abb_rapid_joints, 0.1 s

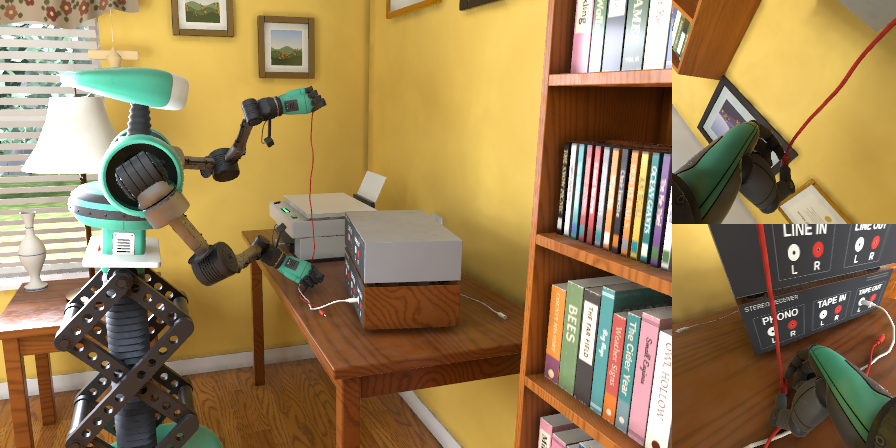R joints 38 -2 -66 71 153 76 -41, 551 91 780, 57 37 -73, 58 -81 4, 12, tips 18 27 107, 17 66 108, 6 43 74, -10 40 66, -21 39 59. L joints 82 28 -51 116 -4 -79 -42, 572 108 1367, 76 60 26, -62 79 -1, 1, tips 17 -34 107, 18 -56 108, 6 -45 63, -10 -43 56, -22 -42 51. Torso joints 269. Base. Camera 47 -1669 1380, 30 93 -22, 95 -31 0
T_ROB_R: MoveAbsJ [37.6,-2.0,-66.3,71.4,152.7,76.4,-41.2], vmax, fine, tool0;
T_ROB_R: g_MoveTo 12.3;
T_ROB_R: Set_thumb [17.6,27.4,106.8];
T_ROB_R: Set_index [17.4,66.2,107.9];
T_ROB_R: Set_middle [6.4,43.3,73.8];
T_ROB_R: Set_ring [-9.9,39.8,66.2];
T_ROB_R: Set_little [-21.2,39.0,59.4];
T_ROB_L: MoveAbsJ [82.2,28.4,-51.3,116.3,-4.2,-79.0,-41.7], vmax, fine, tool0;
T_ROB_L: g_MoveTo 1.5;
T_ROB_L: Set_thumb [17.2,-34.1,106.6];
T_ROB_L: Set_index [18.5,-56.5,108.1];
T_ROB_L: Set_middle [6.4,-44.6,62.6];
T_ROB_L: Set_ring [-9.8,-42.8,55.5];
T_ROB_L: Set_little [-21.8,-41.6,50.8];
Set_torso [269.3];
Set_base [0.0,0.0,0.0];

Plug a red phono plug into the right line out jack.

T_ROB_R: MoveAbsJ [37.9,-2.0,-67.1,71.0,152.3,76.4,-40.4], vmax, fine, tool0;
T_ROB_R: g_MoveTo 6.4;
T_ROB_R: Set_thumb [17.6,31.4,106.8];
T_ROB_R: Set_index [18.4,61.2,107.9];
T_ROB_R: Set_middle [6.4,43.2,73.7];
T_ROB_R: Set_ring [-10.0,39.7,66.2];
T_ROB_R: Set_little [-21.2,38.8,59.0];
T_ROB_L: MoveAbsJ [82.3,28.3,-51.2,116.2,-4.2,-79.0,-41.8], vmax, fine, tool0;
T_ROB_L: g_MoveTo 0.0;
T_ROB_L: Set_thumb [17.4,-39.7,104.0];
T_ROB_L: Set_index [19.3,-50.8,104.6];
T_ROB_L: Set_middle [6.4,-44.3,63.3];
T_ROB_L: Set_ring [-9.9,-42.8,55.7];
T_ROB_L: Set_little [-21.4,-41.4,51.0];
